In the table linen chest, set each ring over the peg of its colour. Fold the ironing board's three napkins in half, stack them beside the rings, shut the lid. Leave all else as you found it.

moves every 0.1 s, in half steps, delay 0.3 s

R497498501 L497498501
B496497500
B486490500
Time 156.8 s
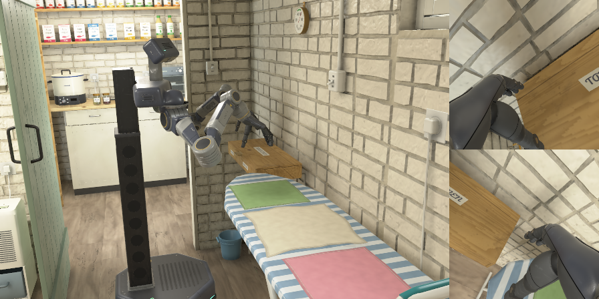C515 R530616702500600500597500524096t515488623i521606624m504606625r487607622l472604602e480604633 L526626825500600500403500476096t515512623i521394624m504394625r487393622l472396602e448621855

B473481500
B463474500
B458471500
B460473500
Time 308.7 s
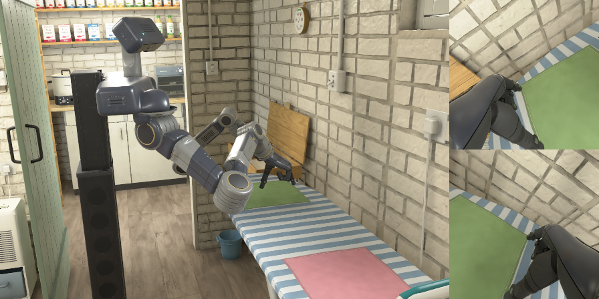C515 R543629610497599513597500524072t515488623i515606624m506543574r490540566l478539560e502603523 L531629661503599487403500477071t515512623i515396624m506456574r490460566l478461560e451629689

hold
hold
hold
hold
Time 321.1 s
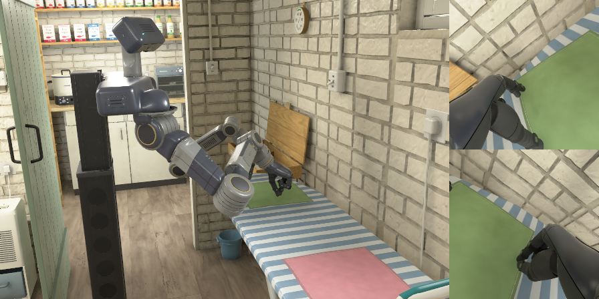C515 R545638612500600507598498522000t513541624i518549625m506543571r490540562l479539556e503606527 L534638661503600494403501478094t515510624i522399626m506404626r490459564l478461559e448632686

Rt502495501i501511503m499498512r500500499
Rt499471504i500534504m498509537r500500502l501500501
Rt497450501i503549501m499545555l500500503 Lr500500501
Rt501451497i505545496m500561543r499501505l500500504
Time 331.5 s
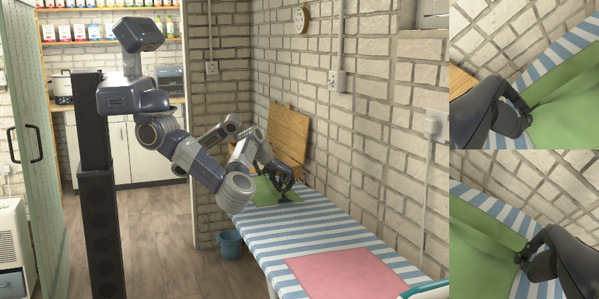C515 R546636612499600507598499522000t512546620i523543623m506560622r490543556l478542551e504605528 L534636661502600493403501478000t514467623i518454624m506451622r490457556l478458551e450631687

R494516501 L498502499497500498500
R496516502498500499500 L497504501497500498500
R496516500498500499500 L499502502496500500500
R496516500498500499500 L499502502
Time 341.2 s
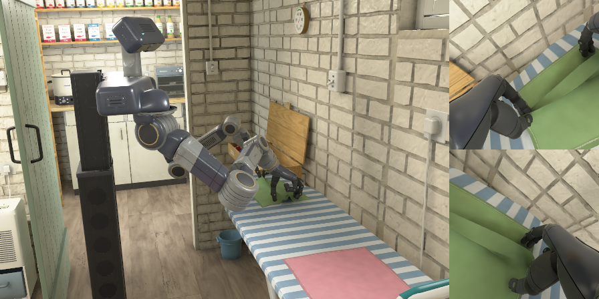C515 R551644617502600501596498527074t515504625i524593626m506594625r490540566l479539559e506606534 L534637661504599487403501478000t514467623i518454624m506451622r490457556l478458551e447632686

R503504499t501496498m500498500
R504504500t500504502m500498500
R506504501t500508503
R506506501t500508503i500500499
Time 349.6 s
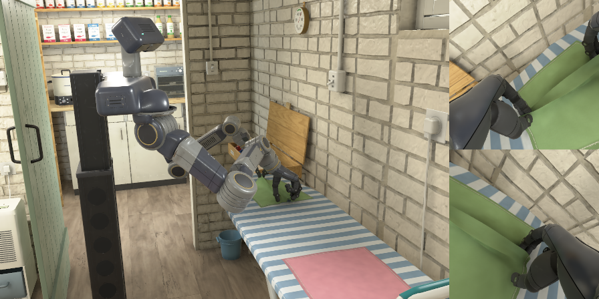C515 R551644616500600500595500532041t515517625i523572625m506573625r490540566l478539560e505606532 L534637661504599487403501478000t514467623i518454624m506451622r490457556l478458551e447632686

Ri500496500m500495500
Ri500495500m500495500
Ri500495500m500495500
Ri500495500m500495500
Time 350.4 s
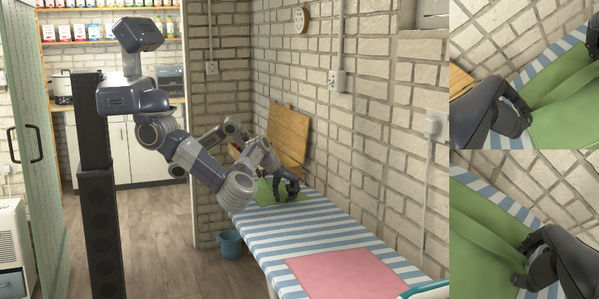C515 R551644616500600500595500532030t515516625i523561625m506561626r490540566l478539560e505606532 L534637661504599487403501478000t514467623i518454624m506451622r490457556l478458551e447632686

Ri500494500m500494500
Ri500494500m500494500
Ri500494499m500494499
Ri500494498m500494499
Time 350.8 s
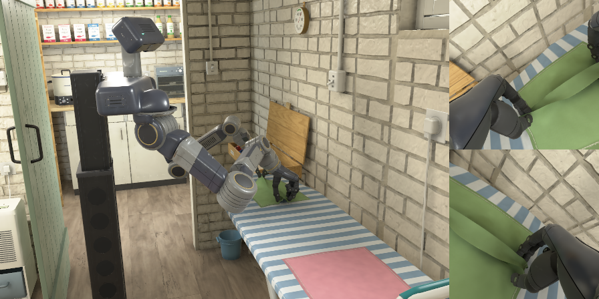C515 R551644616501600500595499532025t515516625i524555626m506555626r490540566l478539560e505606532 L534637661504599487403501478000t514467623i518454624m506451622r490457556l478458551e447632686

R497506498t500511499i499496499m500498499
R498506499t501522496i498494497m499495496r500500497l500500498
Rt503532492i496489496m499490494l501500497
R500506500501500498500t503531491i496488495m499489494r500500497
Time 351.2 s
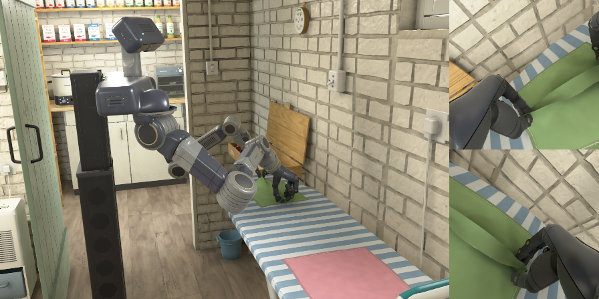C515 R551644616500600500595500532016t515517625i524548625m506548625r490540566l478539560e505606532 L534637661504599487403501478000t514467623i518454624m506451622r490457556l478458551e447632686

Rm500491496r500500497l501501497
Rt503525491i497490495m501491496r500500497
Rt503527491m500489495r500500497l500500498
R496506500t503527490i496492496r500500497l500500498
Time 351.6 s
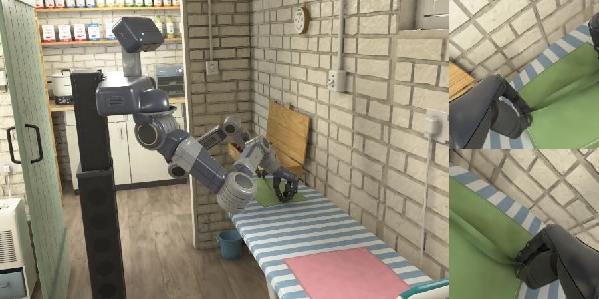C515 R551645616501600500595499532000t515529623i522543623m504544622r490540563l479539557e505606532 L534637661504599487403501478000t514467623i518454624m506451622r490457556l478458551e447632686

Rt503528490l500500498
Rm499489493r500501497l500501498
Rl500501498
hold
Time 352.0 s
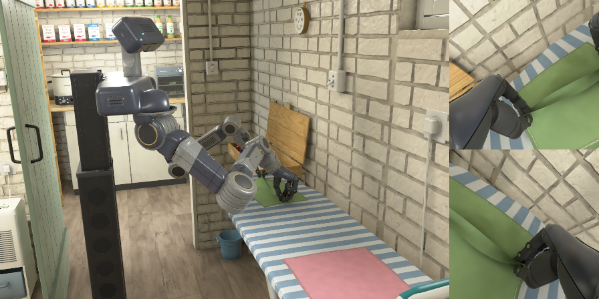C515 R551645616501600500595499532000t516530624i524543623m505544624r490540559l479540554e505606531 L534637661504599487403501478000t514467623i518454624m506451622r490457556l478458551e447632686

Rr499501499l500501499
Rl500501499
R497500501r500501499 L500494500
R496490500r500502499 L498486499
R494480499t502527490 L497480501
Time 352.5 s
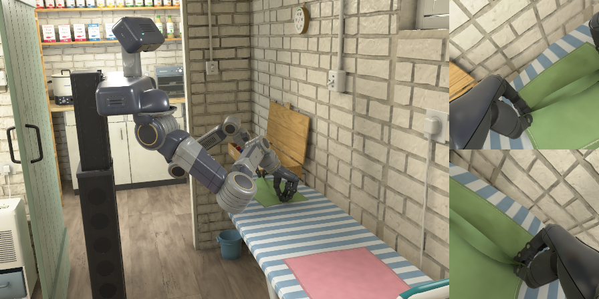C515 R551645616501600500595499532000t516530624i524543623m506544624r490541557l478541552e505606531 L534637661504599487403501478000t514467623i518454624m506451622r490457556l478458551e447632686

R494472499 L497476501
R494472499 L497476498
R494472499 L497478498
R496474500 L497480501502500501500
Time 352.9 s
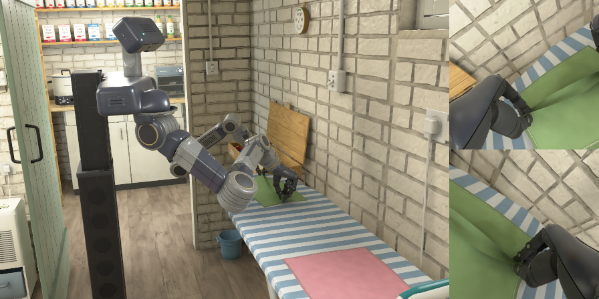C515 R551642615501600500595499532000t517531624i524543623m505542623r490543556l478542551e505606531 L534634661504599487403501478000t514467623i518454624m506451622r490457556l478458551e449632686

R494474499502502501500 L497478501
R494474499 L497478501
R494474499502502501500e508486498 L496478500
R491474499503502502500e507486497 L494478499502498501500
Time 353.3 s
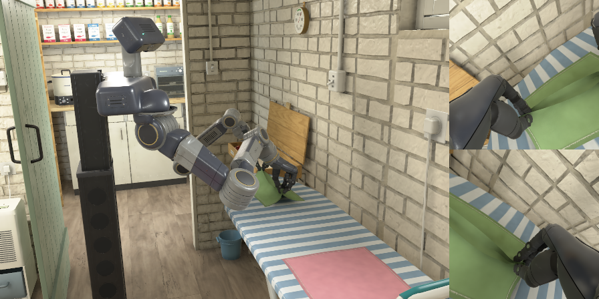C515 R550636615501600500595499532000t517531624i524544623m505542623r490543556l478542551e507604532 L534630661504599488403501478000t514467623i518454624m506451622r490457556l478458551e452630688

R492474497503504502500 L497478498
R492474497 L497478498
R492474497502502501500 L496478500
R492474497503502499500 L494478501
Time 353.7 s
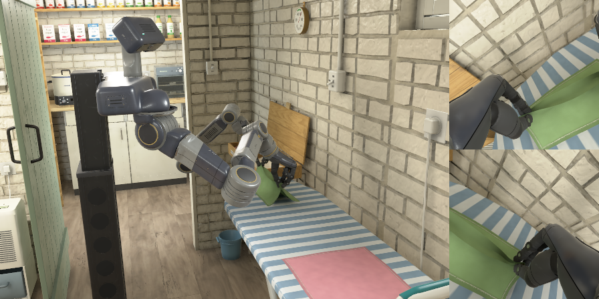C515 R549630615499600503595500530000t517531624i524544623m505542623r490543556l478542551e508601531 L534625661503599489403501477000t514467623i518454624m506451622r490457556l478458551e455627689

R490474496503502499500 L493480500502500501500
R490476496503504502500 L494478499
R490474496 L494478499
R489474498502502501500 L493478500
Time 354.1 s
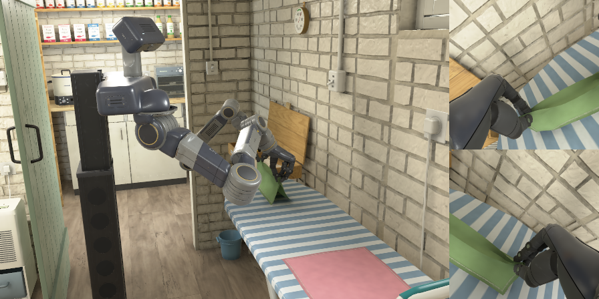C515 R547625614499600504596499528000t517531624i524544623m505542623r490543556l478542551e509600531 L533620661503599489403501477000t514467623i518454624m506451622r490457556l478458551e458625690

R489476498502502501500 L494478501
R489476495502502501500 L493480500502498501500
R489474495504502500500e505486496 L494478499
R490480496 L494482499
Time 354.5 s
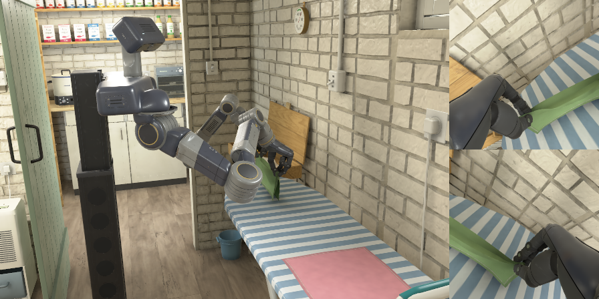C515 R546619614498600507597500526000t517531624i524544623m505542623r490543556l478542551e509598531 L532616661503599489403500477000t514467623i518454624m506451622r490457556l478458551e461623690

R494492499500502500500
R497498501
hold
hold
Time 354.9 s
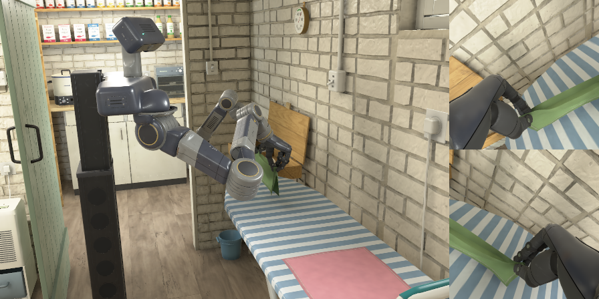C515 R544615613498600509597500525000t517532624i524544623m505542623r490543556l478542551e510596531 L531612661503599490403500476000t514467623i518454624m506451622r490457556l478458551e464620691

hold
B500501500
B500506500
B500514500
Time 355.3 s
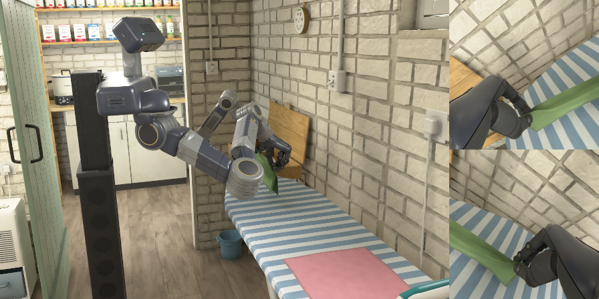C515 R544615613498600508597500524000t517532624i524544623m505542623r490543556l478542551e511596531 L531612661502599490403500476000t514467623i518454624m506451622r490457556l478458551e465620691

B500524500
B500533500
B501541500
B501547500
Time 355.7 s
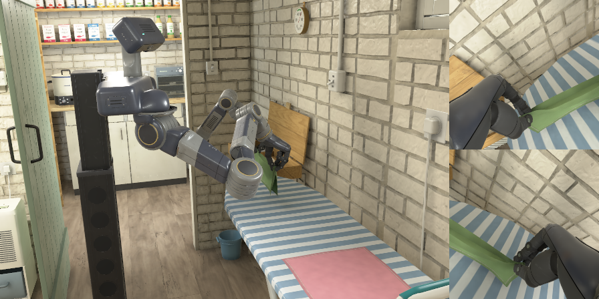C515 R543615616498600509597500524000t517532624i524544623m505542623r490543556l478542551e510596534 L530612664502600491403500476000t514467623i518454624m506451622r490457556l478458551e464620694

B500553499
B500558499
B501562499
B501565500
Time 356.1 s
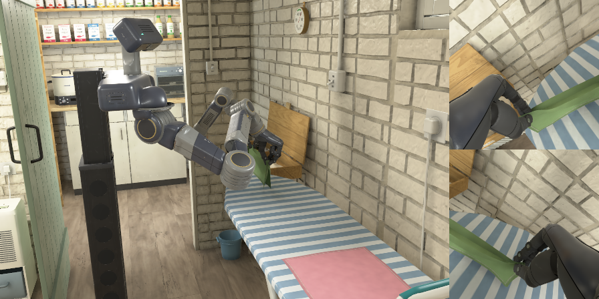C515 R539615636498600508597500524000t517532624i524544623m505542623r490543556l478542551e506596551 L526612683502599490403500476000t514467623i518454624m506451622r490457556l478458551e460620711

B500568500
B500568500
B500567499
B500565499
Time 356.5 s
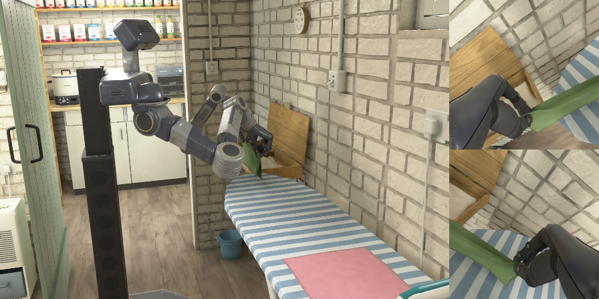C515 R532615663498600508597500524000t517532624i524544623m505542623r490543556l478542551e499596577 L519612710502599490403500476000t514467623i518454624m506451622r490457556l478458551e454620737

B501562500
B501558500
B500553500
B500547500
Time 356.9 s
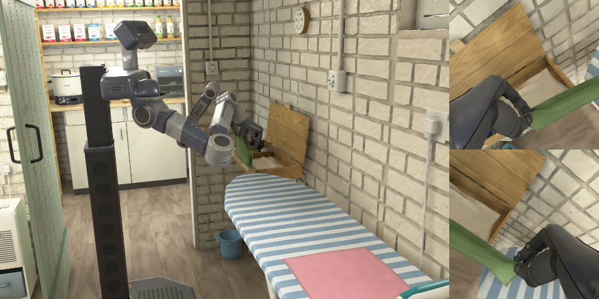C515 R525615692498600508597500524000t517532624i524544623m505542623r490543556l478542551e492596606 L512612739502599490403500476000t514467623i518454624m506451622r490457556l478458551e447620766

B500539500
B500531499
B500523499
B501514500
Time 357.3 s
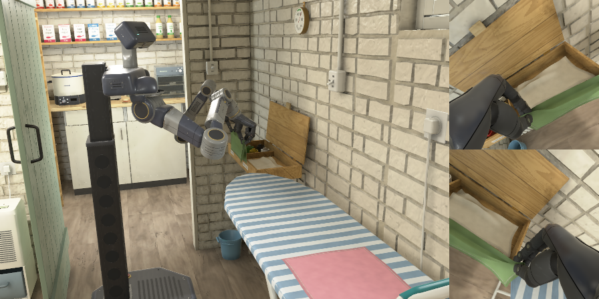C515 R519615714498600508597500524000t517532624i524544623m505542623r490543556l478542551e487596629 L507612762502599490403500476000t514467623i518454624m506451622r490457556l478458551e441620789

B501506500
hold
hold
hold
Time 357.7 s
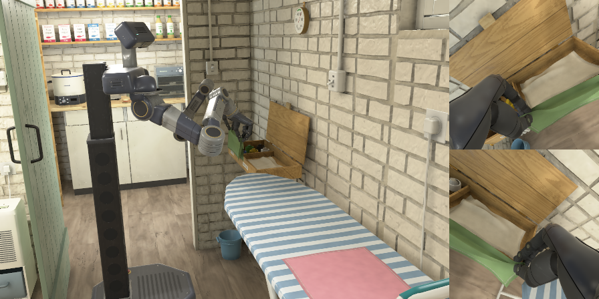C515 R517615722498600508597500524000t517532624i524544623m505542623r490543556l478542551e484596639 L505612770502599490403500477000t514467623i518454624m506451622r490457556l478458551e439620800

hold
hold
hold
hold
